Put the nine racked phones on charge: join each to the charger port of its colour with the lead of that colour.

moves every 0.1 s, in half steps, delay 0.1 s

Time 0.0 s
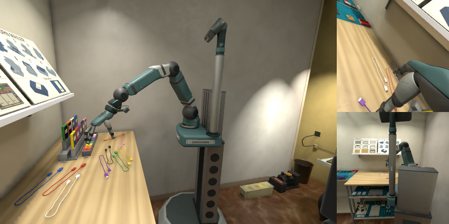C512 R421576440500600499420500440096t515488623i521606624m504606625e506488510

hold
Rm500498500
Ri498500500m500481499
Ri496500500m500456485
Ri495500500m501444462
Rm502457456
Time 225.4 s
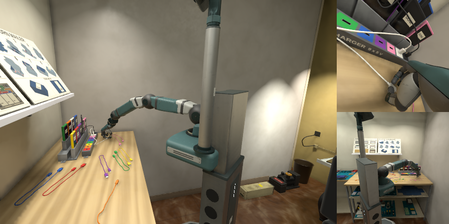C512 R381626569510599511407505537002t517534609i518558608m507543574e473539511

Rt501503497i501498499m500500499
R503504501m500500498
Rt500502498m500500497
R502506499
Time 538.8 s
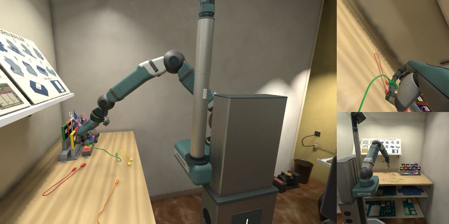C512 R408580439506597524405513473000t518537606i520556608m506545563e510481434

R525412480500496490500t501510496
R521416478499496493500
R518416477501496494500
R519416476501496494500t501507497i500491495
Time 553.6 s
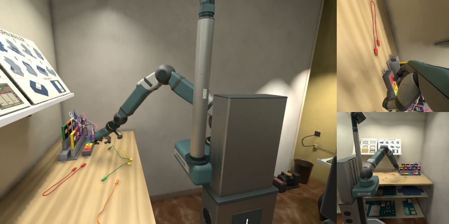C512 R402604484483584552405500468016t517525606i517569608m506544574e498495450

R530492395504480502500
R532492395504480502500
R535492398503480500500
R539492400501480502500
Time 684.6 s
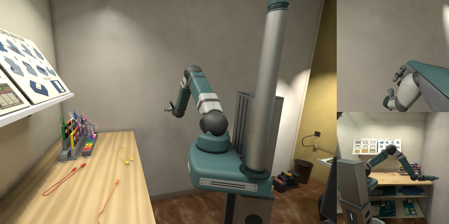C512 R513566599430521568567488573013t517527606i518566607m506544574e542495487

B500500414
B500500414
B500500414
B500500415
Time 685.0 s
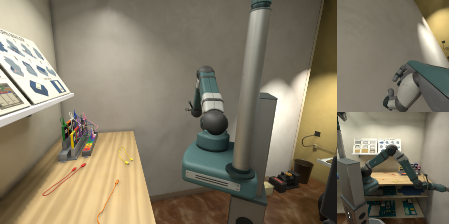C512 R555566606447521582582488556013t517527606i518566607m506544574e556495490

B500500416
B500500419
B500500420
B500500423
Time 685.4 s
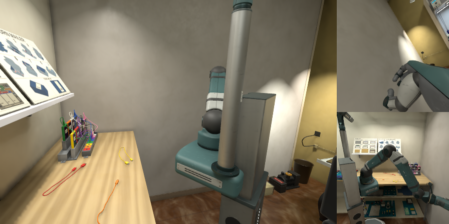C512 R608566601472521594594488531013t517527606i518566607m506544574e579495489

B500500426
B500500429
R500500500 B500500434
B500500438
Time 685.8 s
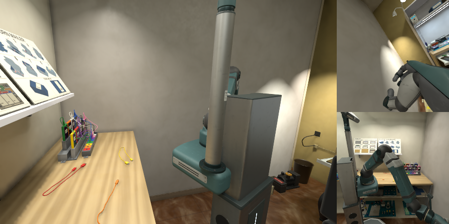C512 R643566589491521597599488512013t517527606i518566607m506544574e591495486

B500500442
B500500446
B500500452
R498500500 B500500458
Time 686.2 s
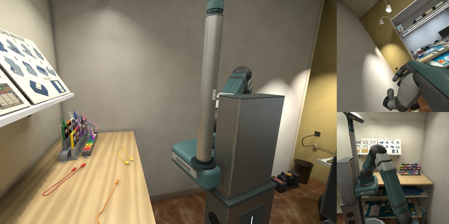C512 R673566573508521598599488494013t517527606i518566607m506544574e602495480

B500500463
B500500469
R500498500 B500500474
B500500481
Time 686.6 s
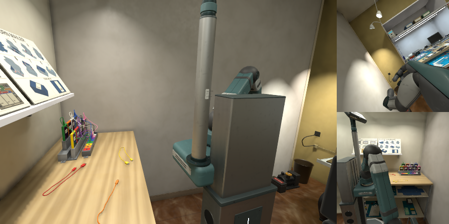C512 R691566558520521596598488482013t517527606i518566607m506544574e610495474

R498500500 B500500487
R498500502 B500500493
B504500498
R500500500 B516500500
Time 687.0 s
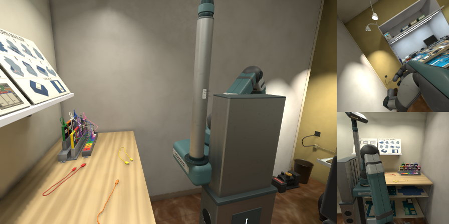C512 R695566554523521595597488479013t517527606i518566607m506544574e612495473

B532500501
B545500500
B549500500
B544500500
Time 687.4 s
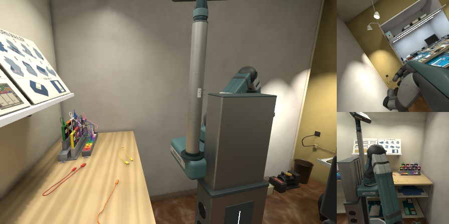C512 R691566568523521595597488479013t517527606i518566607m506544574e607495490

B532500500
B516500500
hold
hold
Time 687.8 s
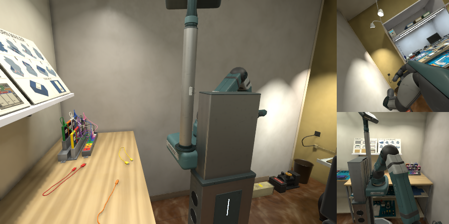C512 R688566580523521595597488479013t517527606i518566607m506544574e604495498

hold
hold
hold
hold
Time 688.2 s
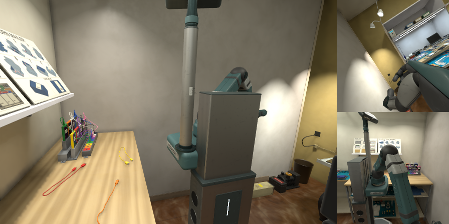C512 R688566579523521595597488479013t517527606i518566607m506544574e604495498

E505500
E524500
E554500
E588500
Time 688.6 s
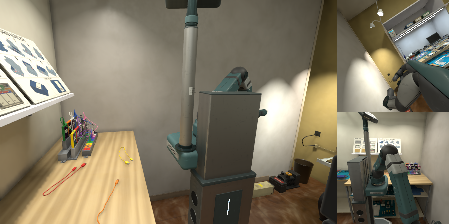C512 R688566579523521595597488479013t517527606i518566607m506544574e604495498

E616500
E635500
E641500
E633500
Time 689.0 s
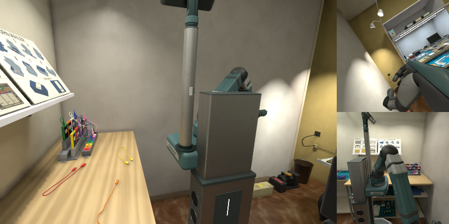C512 R688566579523521595597488479013t517527606i518566607m506544574e604495498

E612500
E580500
hold
hold
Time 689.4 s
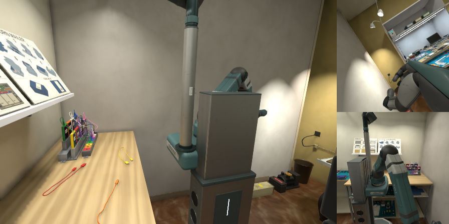C512 R688566579523521595597488479013t517527606i518566607m506544574e604495498

hold
hold
hold
hold
hold
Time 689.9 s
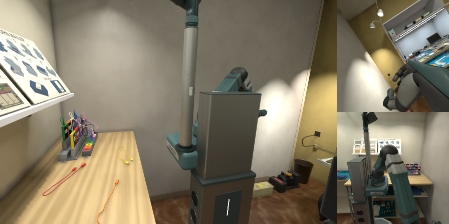C512 R688566579523521595597488479013t517527606i518566607m506544574e604495498

R478502518498496504500t500498500i499502500
R452506536496490511500
R429508549494488515500
R417508556493486516500
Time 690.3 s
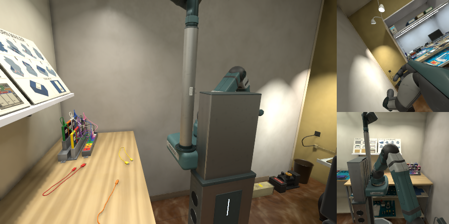C512 R681567584518524596598493483015t517526606i517568607m506544574e602493499

R411510559493484516500
R407510557491484518500
R405510554490484516500
R402510551490484516500
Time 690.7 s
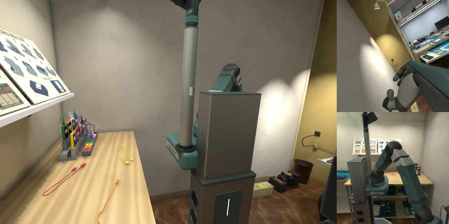C512 R659570597502532595600506496016t517525606i517568607m506544574e592489503

R402510548490484516500
R400510545488484517500
R396510540487484516500
R396510537487484516500
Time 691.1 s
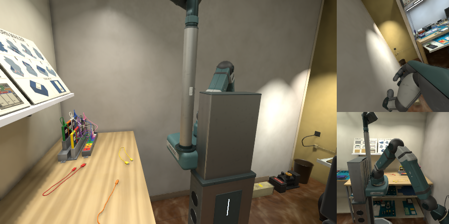C512 R637573606487539591598518507016t517525606i517568607m506544574e584485505

R397510534487484516500
R396510530486484514500
R395510526486484514500
R391510524484484513500
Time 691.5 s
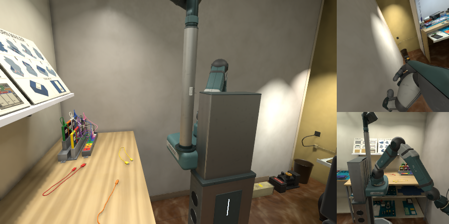C512 R615575612473546585594529515016t517525606i517568607m506544574e576483506

R390512519484484513500
R392512515484486513500
R391510511483486511500
R390510507483486511500
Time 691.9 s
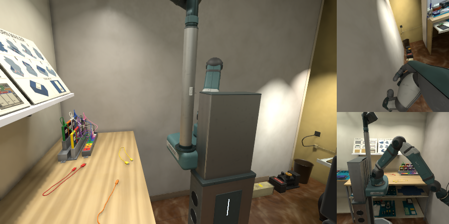C512 R595578615461551577590538520016t517525606i517568607m506544574e570481506

R390512504482486509500
R389512499480486511500
R389510497481486508500
R391510492481486508500
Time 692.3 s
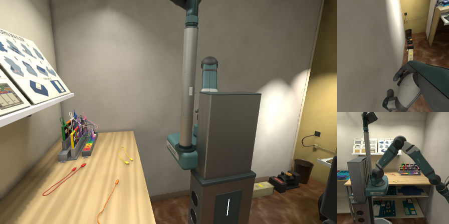C512 R571580614450558565585548523016t517525606i517568607m506544574e562480506

R390512488479486506500
R389512484479486506500
R390512478480486503500
R392512474480486503500
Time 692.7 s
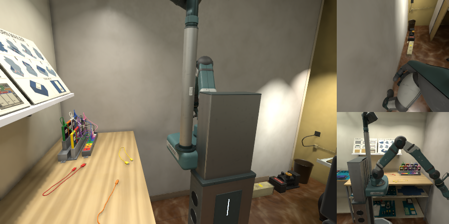C512 R548583611441563550580555524016t517525606i517568607m506544574e555480507

R394512470480486503500
R394514467478486502500
R396514463477486500500
R398512459477486500500
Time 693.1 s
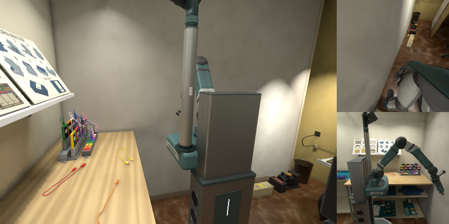C512 R523587602435570531576561522016t517525606i517568607m506544574e545480507

R400512455479486499500
R401512451478486498500
R403514447479486496500
R406514444478486495500
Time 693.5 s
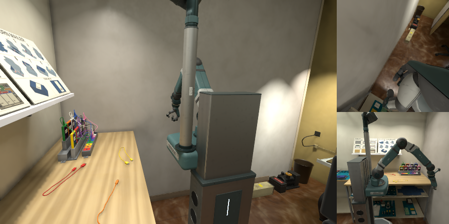C512 R502590591434574513575563520016t517525606i517568607m506544574e537482507

R408512440479486493500
R413514436479486493500
R416514431480488491500
R418514430478488489500
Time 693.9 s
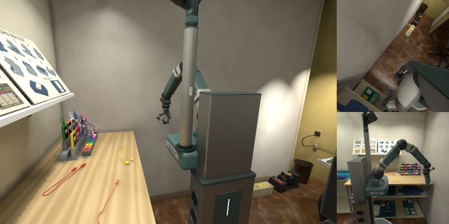C512 R486593579438578497577562517016t517525606i517568607m506544574e530483506

R421514427480486488500
R426514424480484488500
R432514419482486487500
R436514418483486485500
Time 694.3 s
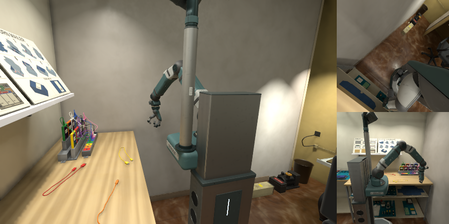C512 R469596562446581479580557516016t517525606i517568607m506544574e520487505

R440514415482486484500
R441516414483484483500
R447516412483484483500
R453516410484484480500
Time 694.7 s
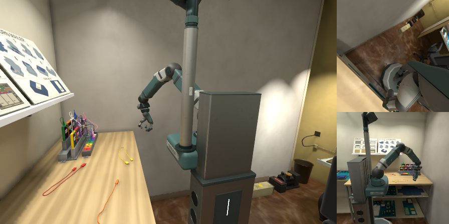C512 R456599542459584463585549519016t517525606i517568607m506544574e509491501

R459516407485484478500
R460516406488484479500
R466516404490484478500
R471518403488484476500
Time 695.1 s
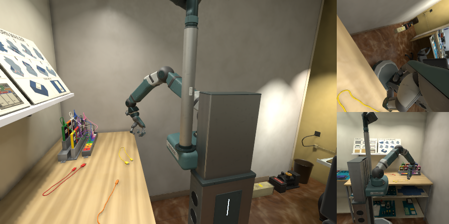C512 R446603517481585450590535525016t517525606i517568607m506544574e495498493

R477518401490482475500
R481518400493482475500
R485516399494482474500
R490518398496482473500
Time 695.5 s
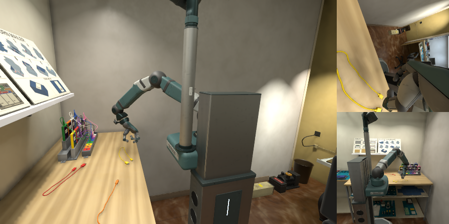C512 R442607494504583444591519536016t517525606i517568607m506544574e484506483

R495518398497482474500
R500520405498482476500
R504524425499486480500
R504528451500490484500
